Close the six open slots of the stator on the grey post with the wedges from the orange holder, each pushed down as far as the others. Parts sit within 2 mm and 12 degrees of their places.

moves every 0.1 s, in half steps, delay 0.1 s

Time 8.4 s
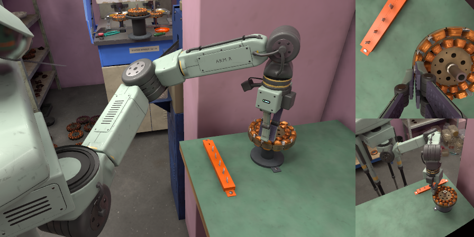C533 R557609396500600500565500576001e475579419

R500500498500500500510
R500500498500500500506
R500494500
R500488500
R500486500
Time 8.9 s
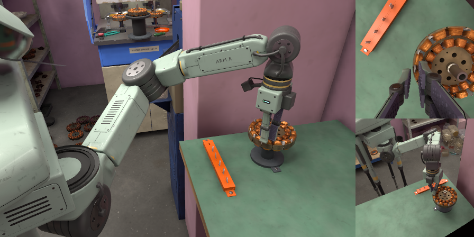C533 R557609396500600500565500576012e475578419

R500490500
hold
hold
R500500500500500500488
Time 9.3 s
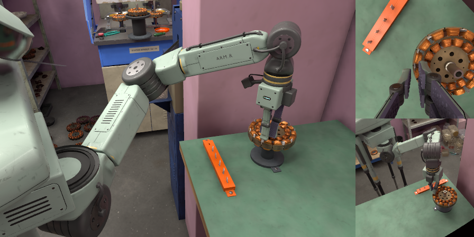C533 R556607396500600500565500576012e475578419

hold
hold
hold
hold
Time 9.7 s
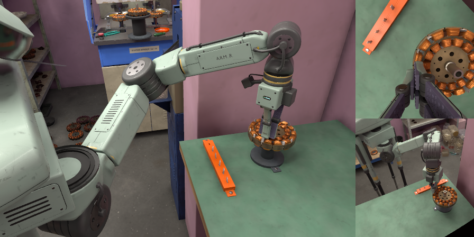C533 R556607396500600500565500576000e475578419

R500508500e496498501
R500516500
R500520500
R500516500
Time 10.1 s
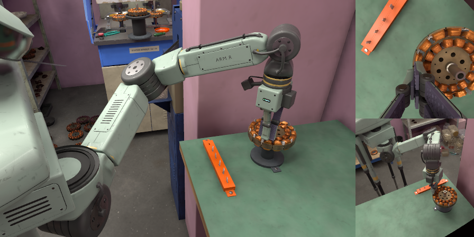C533 R556610396500600501565499576000e475578419

R500510500
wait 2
R500502500
R500498500498500500510
R500498500498500500506
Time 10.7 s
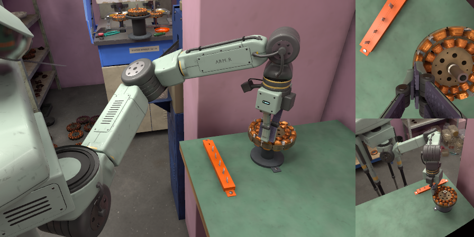C533 R557610395500600500565500576006e475579419

hold
hold
R500498500
R498484500
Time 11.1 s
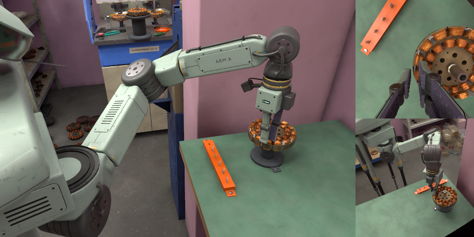C533 R556609396500600500565500576012e475579419

R491470495500502500500
R461476475500512500500e474486503
R427498453500526500500e450500516
R408530443502542500500e428502521
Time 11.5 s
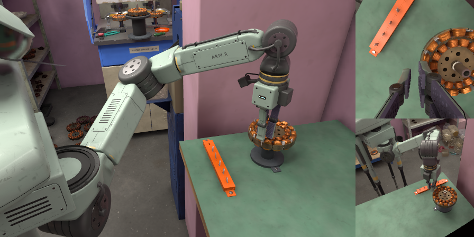C533 R549606391500600500572500570012e469577420

R408560441500556500500e428516523
R419582448498562502500e441532524
R436588458498562502500e452530518
R461574475498552502500e469524512
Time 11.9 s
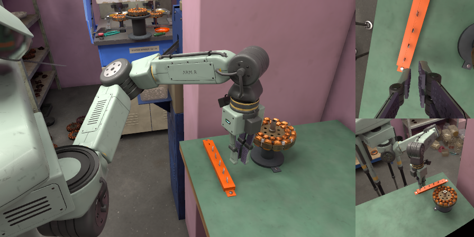C533 R532621380501600501594499535012e457581425

R482550488498538500500e487526510
R496526497498522500500
hold
R500500500
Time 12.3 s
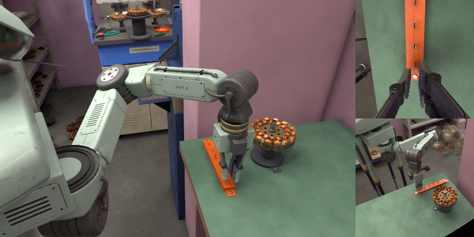C533 R530627379500600500598500518012e455585426

hold
R500502500
R500510500
R500516502
R500516502
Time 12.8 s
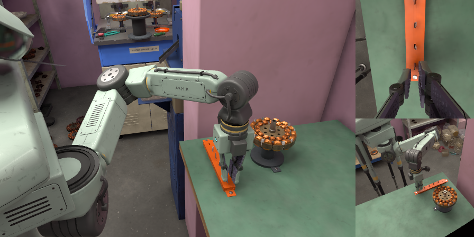C533 R530630379500600500598500518012e455586426

R500510500500500500488
hold
hold
hold
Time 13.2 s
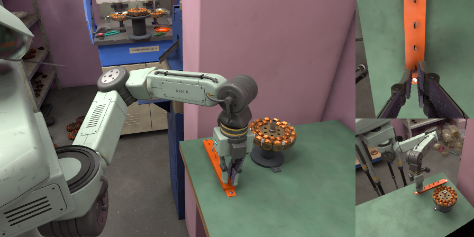C533 R530630379500600500598500518002e455587426

hold
hold
hold
hold
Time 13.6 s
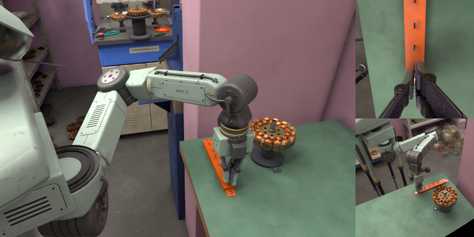C533 R530630379500600500598500518001e455587426

hold
R500494500
R500488500500498500500
R500476502500490500500
R502464504500480500500
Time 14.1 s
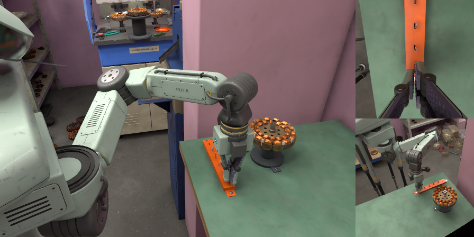C533 R530628379500600500598500520001e455585426

R508452513500460500500e494458487
R515446524500440502500e492446483
R523440539500422500500e491440479
R528440549500408500500e493438475
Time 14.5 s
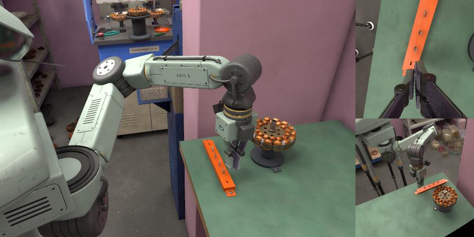C533 R534615385500600500577500564001e454575423

R532440558500398500500e503456479
R534448562500400500500e514476486
R539452566502398500500e521480487
R539456568502398500500e527486489
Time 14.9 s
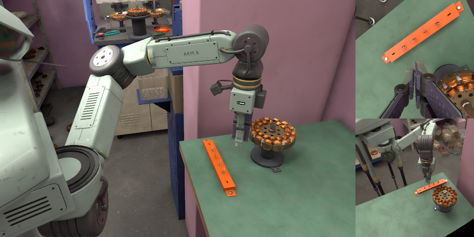C533 R540605396500600499524501597001e456568419

R539462570502398500500
R539472570500400500500
R539482566502400500500e533496492
R536496558502402500500e530502494
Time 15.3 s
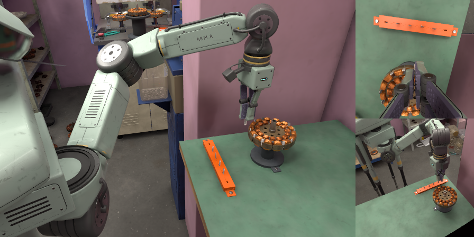C533 R549599412500600499446500584001e463566416

R526514545502412500500e518500496
R516522530502428500500
R508522513502450500500e503510506
R504516503500470498500e503522512
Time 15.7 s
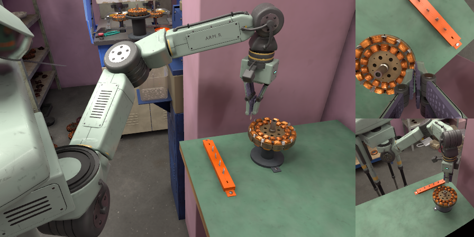C533 R552602417500600500415500553001e466566416

R502510500500486500500e501518508
R500504500500494500500e501508504
R500500500
hold
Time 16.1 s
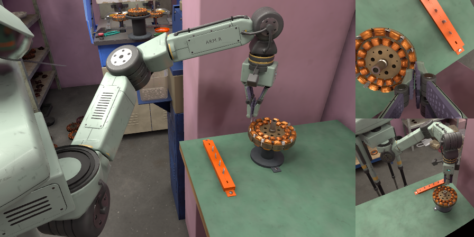C533 R552603417500600500411500546001e466569417

hold
R500504500
R500508500
R500514500
R500518500
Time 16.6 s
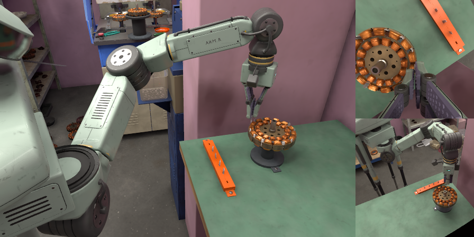C533 R552604418500600500411500547001e466569418

R500520500
R500520500
R500514500
R500510500
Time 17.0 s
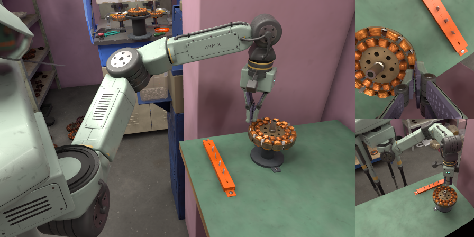C533 R552608418500600500411500547001e465571419

R500506500
hold
hold
hold
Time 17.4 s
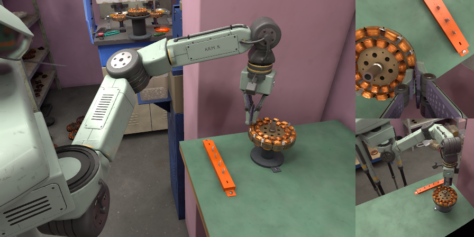C533 R552609418500600500411500547001e465572419

R500500500500500500510
R500500500500500500506
R500494500
R500488500
R500486500
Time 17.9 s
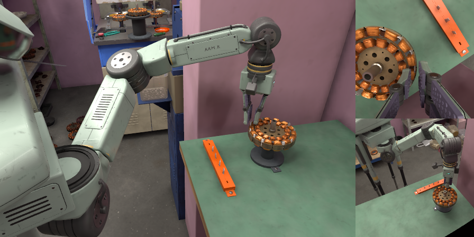C533 R552608418500600500411500547012e465571419

R500490500
hold
hold
R500500500500500500488
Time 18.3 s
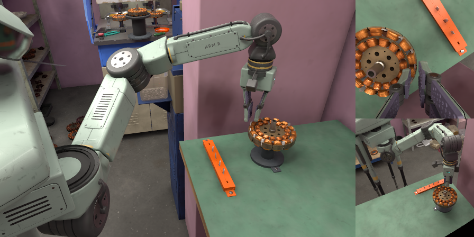C533 R552607418500600500412500547012e465571419

hold
hold
hold
R498502502
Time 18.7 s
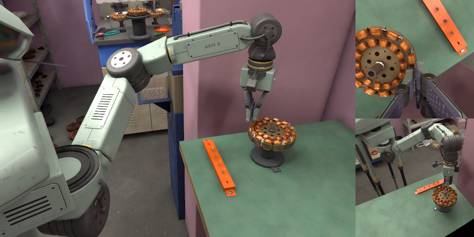C533 R552607417500600500412500547000e465571419

R498508502
R500516500
R502518500
R500516500
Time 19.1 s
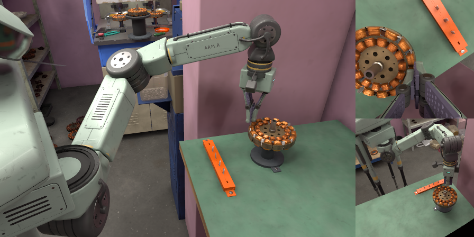C533 R552609418500600500412500547000e465572419

R500510500
R500506500
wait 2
R500502500
R500498500500500500510
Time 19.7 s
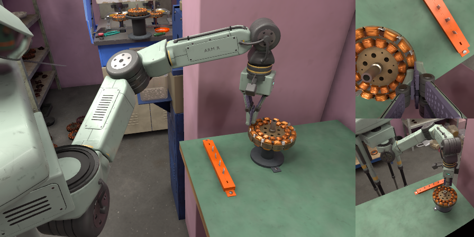C533 R552610418500600500411500547000e465573420

R500498500500500500506e498492496
hold
hold
R500498500
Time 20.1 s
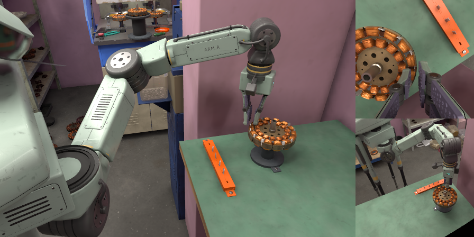C533 R552610418500600500412500547012e465572419

R500488500
R496474501500498500500
R478464499500492500500
R451466496500484500500
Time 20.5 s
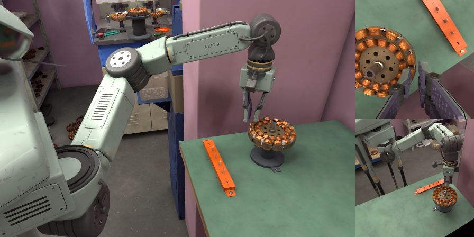C533 R549604417500600500410500543012e464570418

R425496495500470500500e424486506
R411532495500458500500e402494508
R409564495498452502500e399514513
R419578494498452502500e414544521
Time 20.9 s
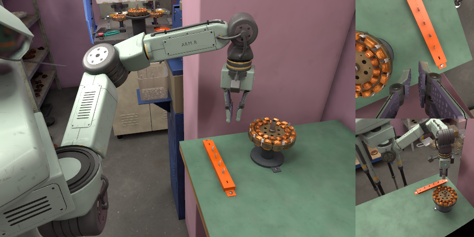C533 R534610416500600501402500519012e445569420

R439582496498452500500e434548518
R457576497500454500500
R473558497500462502500
R490538499498476500500
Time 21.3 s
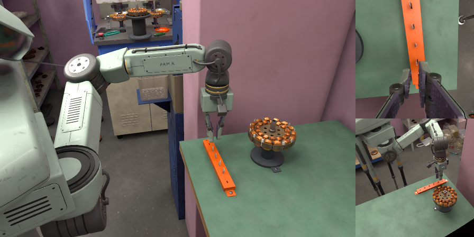C533 R524625416500600501401500487012e434576423

R498518500498488500500
hold
hold
hold
R502508500
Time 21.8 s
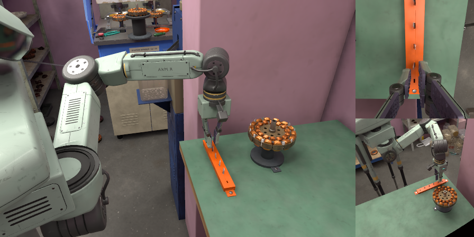C533 R523627416500600500402500482012e434577423

R502516498
R500516498
R500512500500500500488
hold
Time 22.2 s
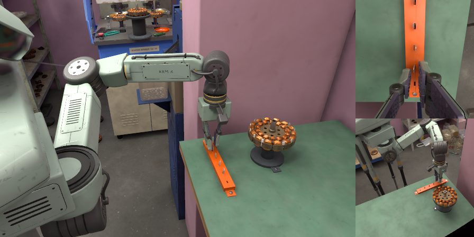C533 R523630415500600500402500482012e434578423

hold
hold
hold
hold
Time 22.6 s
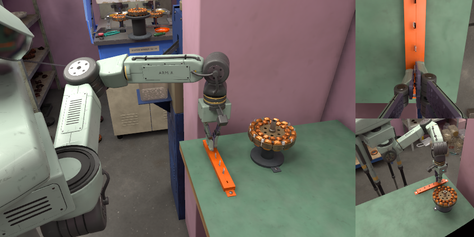C533 R523630416500600500402500482002e434578423

hold
hold
hold
R500494500
R500484500500502500500
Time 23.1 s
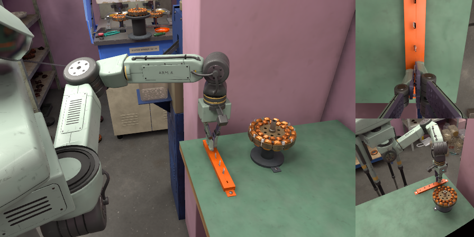C533 R523630416500600500402500482001e434578423

R502468500500510500500
R506456497500520500500
R517440490500540500500e524482495
R528432482500560500500e540482497
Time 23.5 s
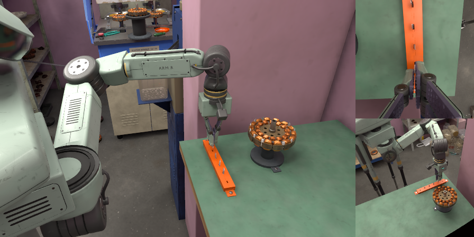C533 R524623415500600500400500492001e436576423

R545428474502578500500e560486498
R558434466502588500500e579494500
R570442461500594500500e592496496
R575452458500592500500e595498490
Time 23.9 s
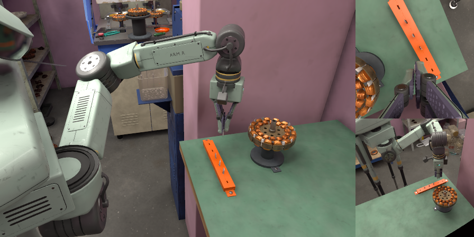C533 R534609409500600500412500547001e451574422

R581460455500594500500e601502485
R581470453502594500500e600502479
R579480454500594500500e594504476
R573490458500592498500e584510475
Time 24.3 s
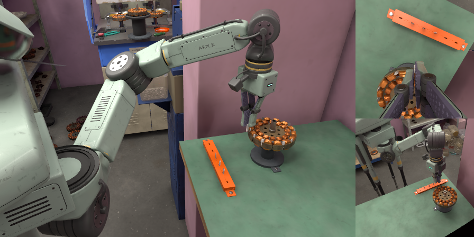C533 R551601400499600500461500592001e472574418

R560504466500584498500e566518482
R547514474502574498500e542508485
R527518487502552498500e513492490
R511514495500532498500e500492498
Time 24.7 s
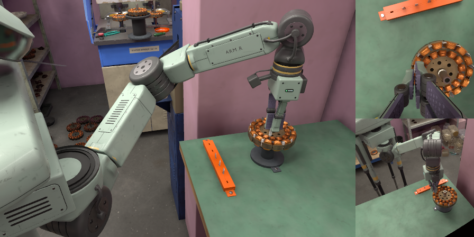C533 R562602394500600500516500599001e482575415

R502508500500514500500
R500504500500504500500
hold
hold
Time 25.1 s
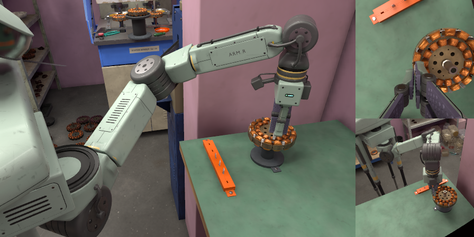C533 R563603393500600500526500597001e482575415

R500502500
R500508500
R500516500
R498520502
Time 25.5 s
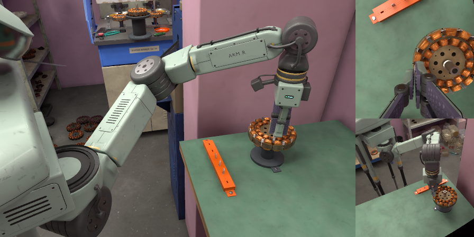C533 R563605393500600501526499597001e482576415

R498520502
R500518500
R500514498
R500512498
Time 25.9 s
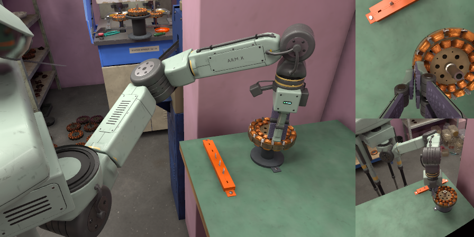C533 R563609393500600500526500597001e481578416

hold
hold
hold
R500502500500500500510
R500500500500500500506
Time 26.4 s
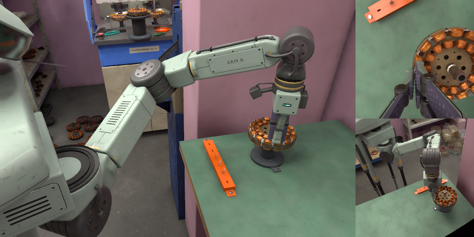C533 R563609393500600500526499597002e481578417

R500494500
R500488500
R500488500
R500490500
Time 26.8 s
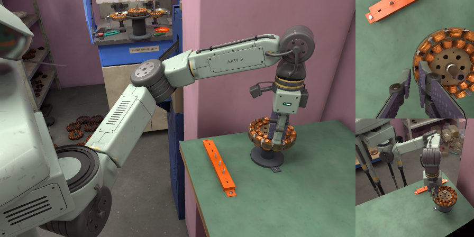C533 R563608393500600500526499597012e481578416

hold
hold
R500500500498500500488
hold
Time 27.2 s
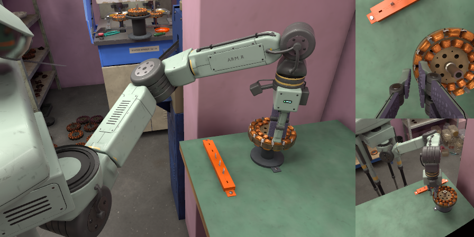C533 R563607393500600500526500597012e481578416

R500500500500500500500
hold
hold
R500508500
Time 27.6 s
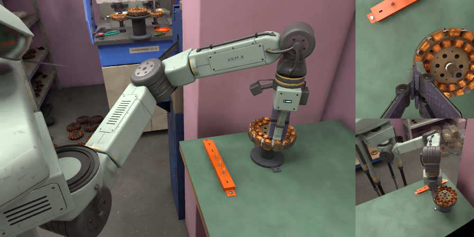C533 R563607393500600500526500597000e481578416

R500516500
R500520500e496504502
R500516500
hold
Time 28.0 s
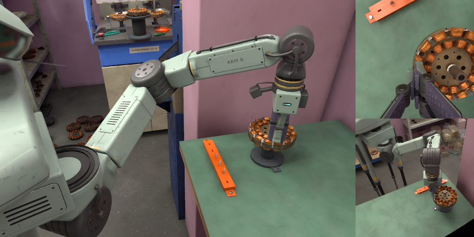C533 R563610393500600500526500597000e481578417

hold
R500502500
R500498500500500502510
R500498500500500502506
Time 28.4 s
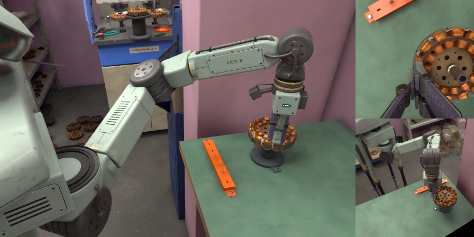C533 R563610393500600500526500597002e481578417

hold
hold
R500500502
R500488500
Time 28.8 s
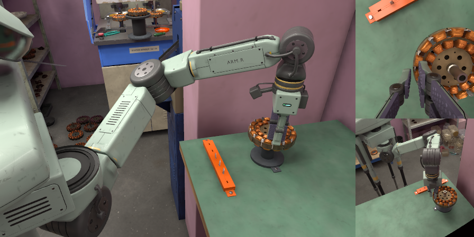C533 R563609393500600500526500597012e481578416

R496476499500502500500
R473464493500514500500
R442466491500528500500e457490513
R414496487500550500500e425490526
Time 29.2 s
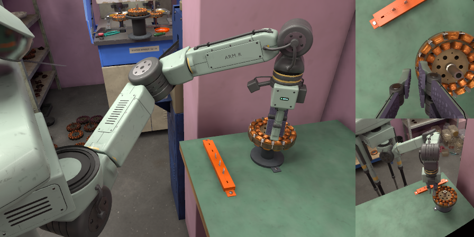C533 R557603392500600500535500594012e477576417

R397530483500570500500e406512536
R397560483500580500500e400522535
R403578484498586502500e405530530
R424580487498584502500e422524520
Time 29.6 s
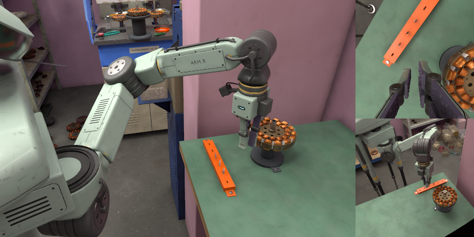C533 R534616388501600501583499556012e458579424

R442580489498580502500e444536517
R469562494498562502500e467524510
R488540498498542502500e482504502
R496520501500522500500e490490497
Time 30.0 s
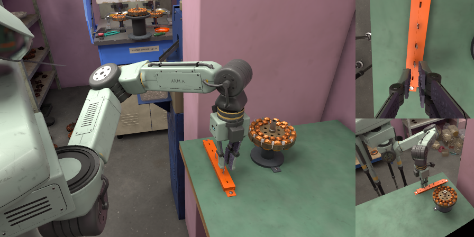C533 R529626387500600500598500521012e449583426

Re496496499
hold
R500500500500500500500
hold
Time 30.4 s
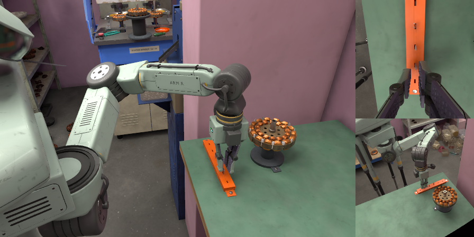C533 R528627387500600500598500518012e448583426

R500508500
R500516502
R500516502
R500510500500500500488
hold
